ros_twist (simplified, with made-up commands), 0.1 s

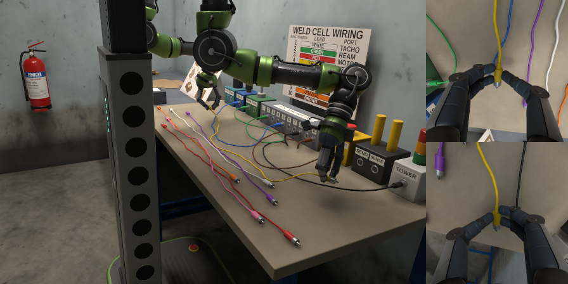R 293 -446 70, -1 -1 -100, 90 43 -1, 7, tips 0 -13 143, 12 10 145, -12 11 145. L 277 258 70, 16 -4 -99, -96 24 -17, 8, tips 0 15 143, 12 -10 145, -12 -10 145. Base. Camera -262 -988 436, 38 85 -37, 92 -40 2

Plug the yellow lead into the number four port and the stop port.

right_twist: {linear: {x: 0.073, y: 0.101, z: 0.004}, angular: {x: -0.02, y: 0.01, z: 0.58}}
right_gripper: {position: 0.000}
right_thumb: {thumb_x: 0.000, thumb_y: 0.000, thumb_z: 0.000}
right_index: {index_x: 0.000, index_y: 0.000, index_z: 0.000}
right_middle: {middle_x: 0.000, middle_y: 0.000, middle_z: 0.000}
left_twist: {linear: {x: 0.065, y: -0.101, z: 0.002}, angular: {x: -0.01, y: -0.05, z: -0.74}}
left_gripper: {position: 0.000}
left_thumb: {thumb_x: 0.000, thumb_y: 0.000, thumb_z: 0.000}
left_index: {index_x: 0.000, index_y: 0.000, index_z: 0.000}
left_middle: {middle_x: 0.000, middle_y: 0.000, middle_z: 0.000}
cmd_vel: {linear: {x: 0.000, y: 0.000}, angular: {z: 0.00}}
